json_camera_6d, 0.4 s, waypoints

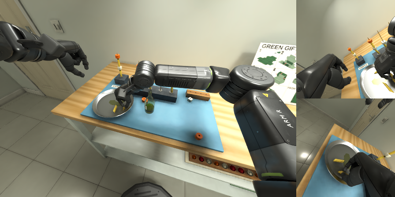R -118 34 493, -5 75 66, -86 -37 35, 0, tips 16 38 122, 17 57 123, 6 44 73, -10 40 65, -21 39 59. L -235 -104 360, -1 43 90, -15 89 -43, 10, tips 15 -29 125, 15 -64 126, 6 -44 74, -10 -40 66, -22 -39 59. Base. Head -8 35. Camera 407, 2 -71 -70
{"right": {"position": [-0.118, 0.034, 0.493], "rotation": [-0.501, 0.553, -0.666, -0.864, -0.366, 0.347], "gripper": 0.000, "thumb": [0.016, 0.038, 0.122], "index": [0.017, 0.057, 0.123], "middle": [0.006, 0.044, 0.073], "ring": [-0.010, 0.040, 0.065], "little": [-0.021, 0.039, 0.059]}, "left": {"position": [-0.235, -0.104, 0.360], "rotation": [0.988, 0.141, -0.056, -0.151, 0.891, -0.429], "gripper": 0.010, "thumb": [0.015, -0.029, 0.125], "index": [0.015, -0.064, 0.126], "middle": [0.006, -0.044, 0.074], "ring": [-0.010, -0.040, 0.066], "little": [-0.022, -0.039, 0.059]}, "base": [0.000, 0.000, 0.000], "head": [-0.138, 0.611]}

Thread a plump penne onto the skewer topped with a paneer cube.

{"right": {"position": [-0.118, 0.041, 0.497], "rotation": [-0.501, 0.553, -0.666, -0.864, -0.366, 0.346], "gripper": 0.013, "thumb": [0.014, 0.026, 0.125], "index": [0.014, 0.067, 0.126], "middle": [0.006, 0.044, 0.074], "ring": [-0.010, 0.040, 0.066], "little": [-0.021, 0.039, 0.060]}, "left": {"position": [-0.235, -0.103, 0.359], "rotation": [0.987, 0.147, -0.062, -0.159, 0.890, -0.427], "gripper": 0.010, "thumb": [0.015, -0.029, 0.124], "index": [0.015, -0.064, 0.126], "middle": [0.007, -0.044, 0.073], "ring": [-0.010, -0.040, 0.065], "little": [-0.021, -0.039, 0.059]}, "base": [0.000, 0.000, 0.001], "head": [-0.138, 0.611]}
